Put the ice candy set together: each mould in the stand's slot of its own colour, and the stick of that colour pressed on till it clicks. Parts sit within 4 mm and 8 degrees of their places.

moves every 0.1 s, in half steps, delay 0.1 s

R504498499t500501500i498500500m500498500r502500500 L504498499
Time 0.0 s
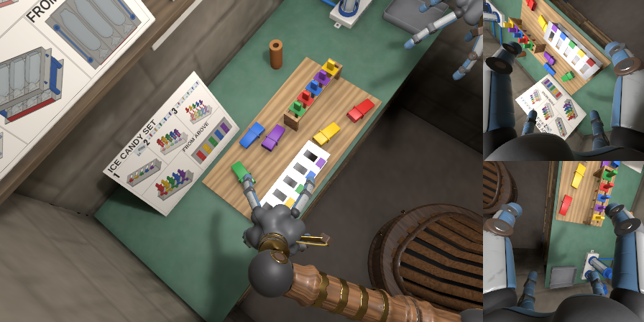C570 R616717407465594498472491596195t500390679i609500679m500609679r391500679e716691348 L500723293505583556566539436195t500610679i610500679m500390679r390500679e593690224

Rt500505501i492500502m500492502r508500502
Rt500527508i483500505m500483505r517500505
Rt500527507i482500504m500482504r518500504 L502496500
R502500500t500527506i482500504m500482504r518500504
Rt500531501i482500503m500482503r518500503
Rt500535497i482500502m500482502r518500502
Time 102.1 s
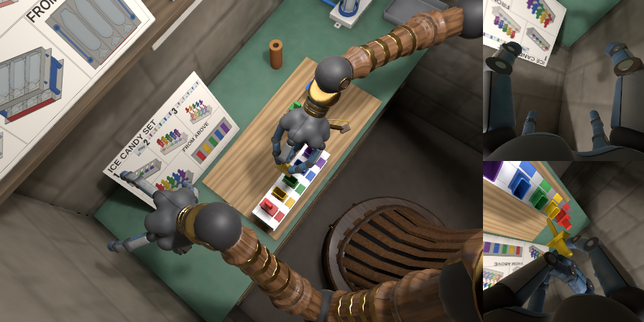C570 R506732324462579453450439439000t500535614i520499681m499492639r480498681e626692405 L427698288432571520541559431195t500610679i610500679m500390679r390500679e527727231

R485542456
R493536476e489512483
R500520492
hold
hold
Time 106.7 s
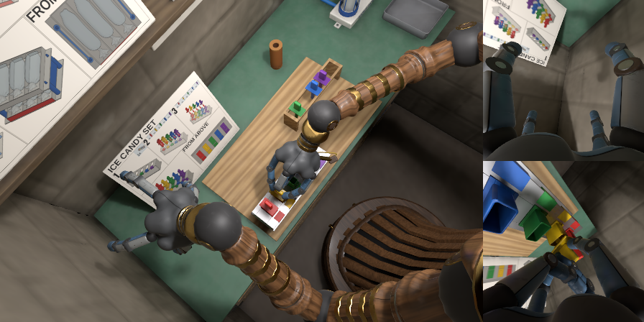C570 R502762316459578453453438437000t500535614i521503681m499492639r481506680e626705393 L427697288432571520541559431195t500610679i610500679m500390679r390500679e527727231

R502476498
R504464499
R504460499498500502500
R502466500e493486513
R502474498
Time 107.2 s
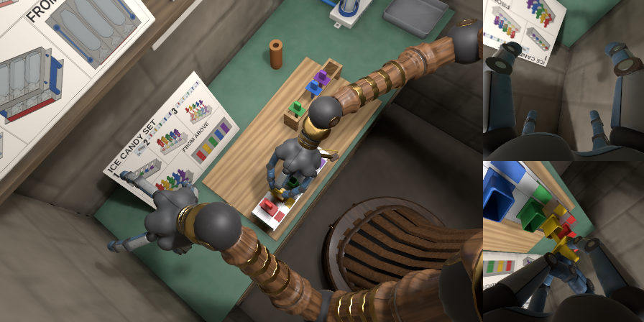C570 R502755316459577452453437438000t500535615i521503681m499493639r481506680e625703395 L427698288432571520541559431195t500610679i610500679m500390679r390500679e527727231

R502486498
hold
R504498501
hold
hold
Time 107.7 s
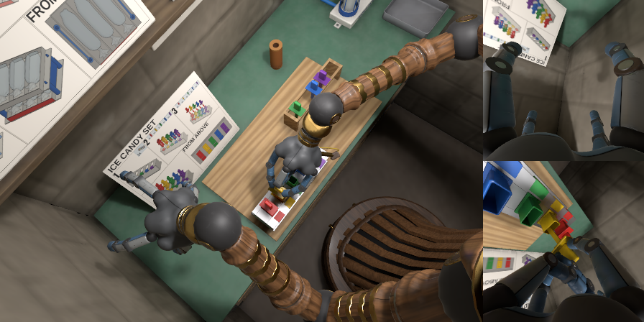C570 R502752316459577452454437438000t500535614i521503681m499492638r481506680e625702396 L427698288432571520541559431195t500610679i610500679m500390679r390500679e527727231

R502498498
R497490503
R488474510
R473480523
R453510539
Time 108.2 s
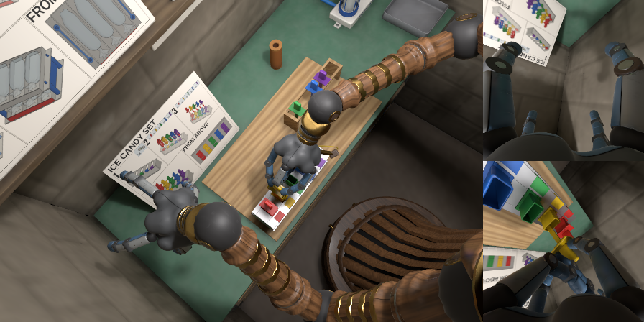C570 R501750317459577452454437438000t500535615i521503681m499493639r481506680e623700397 L427697288432571520541559431195t500610679i610500679m500390679r390500679e527727231

R440538549
R438560550i496490497r503496498
R440572549i497488498r504498497e456492478
R444580549i496488498r505503497
R449590548i492488496r506512496
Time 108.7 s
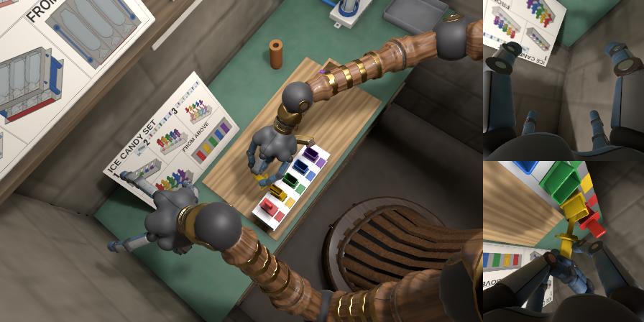C570 R485760328460577450453436439000t500535614i522518680m499492638r482492679e613697394 L427697287432571520541559431195t500610679i610500679m500390679r390500679e527727231

R454596541t500499505i490488495r505511497
R460586532i497491499r499504501
R473578523t500499506i502494502r497499503
R487546512r497497502
R499514504t500499507i503501501r498497501
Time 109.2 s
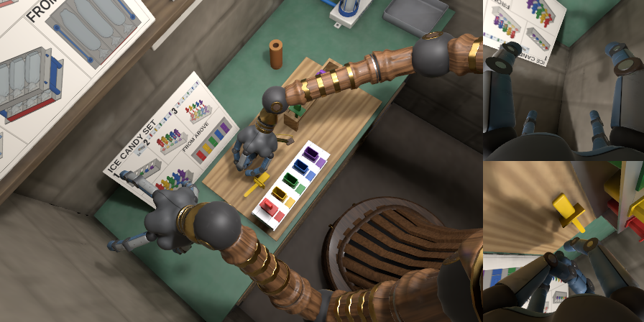C570 R472784339460577451454436439000t500535614i515499677m499492639r485503678e600698381 L427698288432571520541559431195t500610679i610500679m500390679r390500679e527727231

hold
R504498499502500500500
Ri500500501
hold
Rt500499506i507500500r493500500
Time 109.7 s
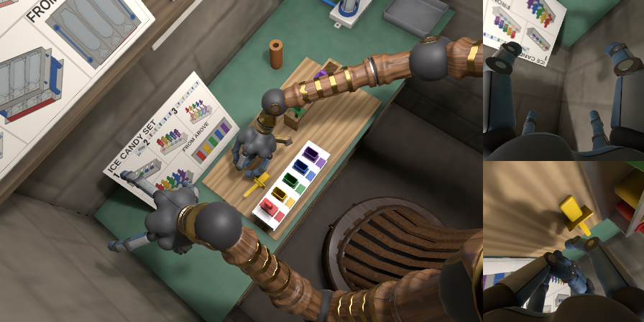C570 R472786340459577452454437438000t500535614i518500679m499492639r483500679e600699380 L427698288432571520541559431195t500610679i610500679m500390679r390500679e527727231

Rt500499505i507500500
Ri507500500r493500500
Rt500499506i507500500r493500500
Rt500500507i507500500r493500500
Rt500500508i507500500r493500500
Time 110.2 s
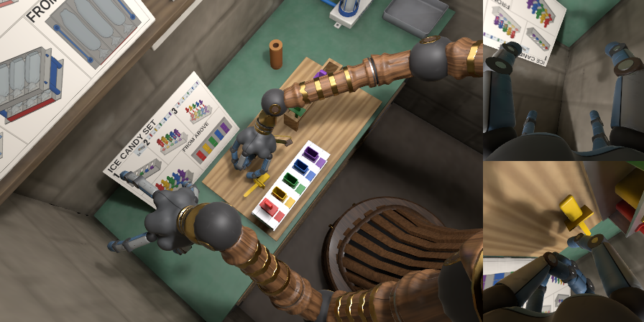C570 R472786340459578452454437438000t500535614i526500679m499492639r474500678e600699380 L427697288432571520541559431195t500610679i610500679m500390679r390500679e527727231

Ri507500500r492500500
Ri508500500r491500500
Ri508500501r492500501
Rt500499505i506500500
hold
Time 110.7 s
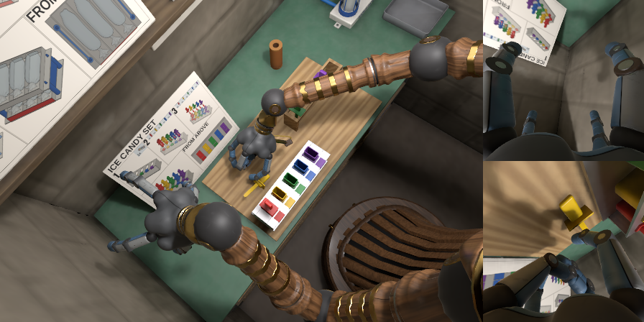C570 R472786340459578452454437438000t500535615i537500679m499493639r462500679e600699380 L427698288432571520541559431195t500610679i610500679m500390679r390500679e527727231

hold
Rt500499506r499500500
Rt500499507
hold
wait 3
Rt500499506
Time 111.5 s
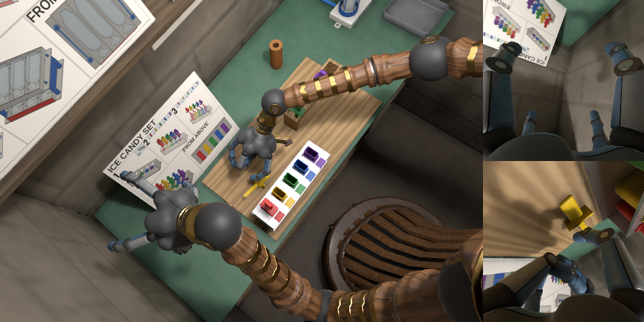C570 R472786340459578452454437438000t500535615i539500679m499493639r460500679e600699380 L427698288432571520541559431195t500610679i610500679m500390679r390500679e527727231

Rt500499505
hold
Rt500499506i493500501r509500500
Rt500499507
Ri492500500r508500500
Ri495500499
hold
Ri498500500
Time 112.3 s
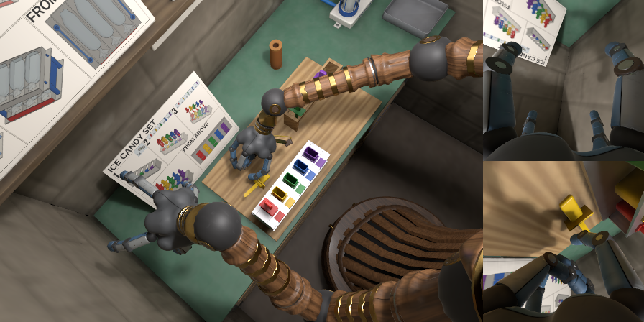C570 R472786340459578452454437438000t500535614i532500679m499492638r469500679e600699380 L427698288432571520541559431195t500610679i610500679m500390679r390500679e527727231

Rt500499506
Rt500499505
hold
Rt500499506
Rt500500507
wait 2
R509478506
R514454511
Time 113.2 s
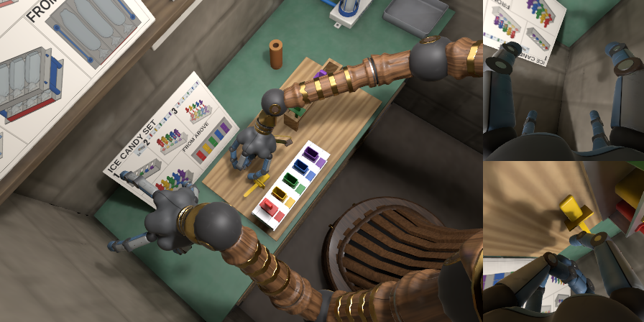C570 R472785340459578452454437438000t500535615i530500679m499493639r470500679e601699381 L427698288432571520541559431195t500610679i610500679m500390679r390500679e527727231

R517434518t500499506
R522426521t500499505
R536426534e533482548
R547432547t500499506e544484552
R557442559498500498500t500499507e551490548
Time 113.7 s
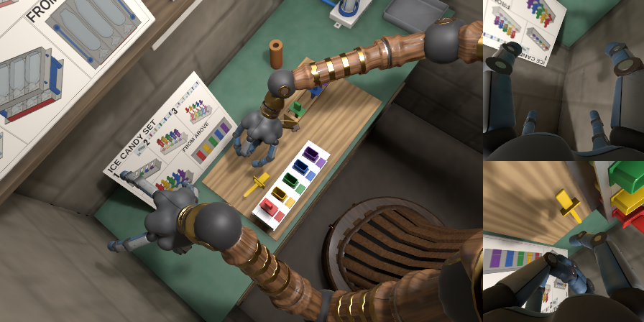C570 R478768347459578453453437438000t500535614i530500679m499493639r470500679e608696391 L427698288432571520541559431195t500610679i610500679m500390679r390500679e527727231

R562450564e554494542
R565458567e557494539
R567466568498498498500e556494534
R567472568e557494531
R567474570498500498500t500499506e555494528
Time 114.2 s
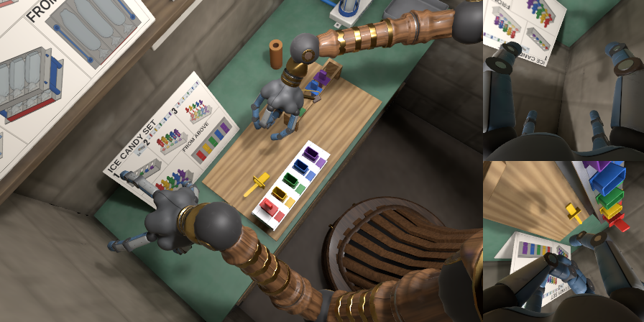C570 R495756365459578453453437438000t500535615i530500679m499493639r470500679e626695403 L427697288432571520541559431195t500610679i610500679m500390679r390500679e527727231

R568478572t500499505e556494524
R570484572e555494522
R570490572498498498500t500499506e554494518
R570498572499500496500t500500507e550496515
R562508564e543498509
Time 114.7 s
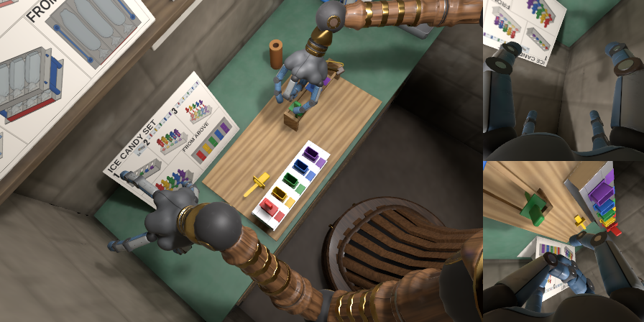C570 R513752385460578452451438439000t500535614i530500679m499492639r470500679e644694410 L427697288432571520541559431195t500610679i610500679m500390679r390500679e527727231

R552520552e534502503
R535530530
R516532512
R504522501t500499506
Rt500499505
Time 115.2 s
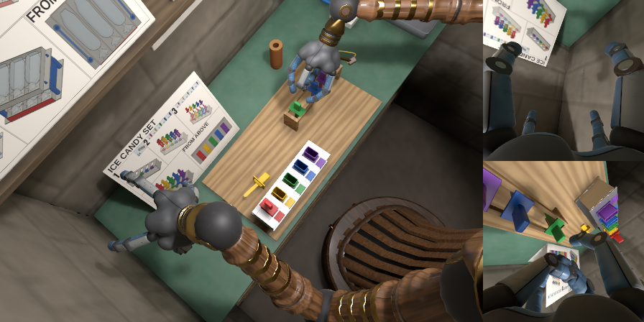C570 R523758394461578452451438439000t500535615i530500679m499493639r470500679e653696410 L427697288432571520541559431195t500610679i610500679m500390679r390500679e527727231

hold
Rt500499506
R502500498t500499507
R501510496
R498520491500500498500
R496530489
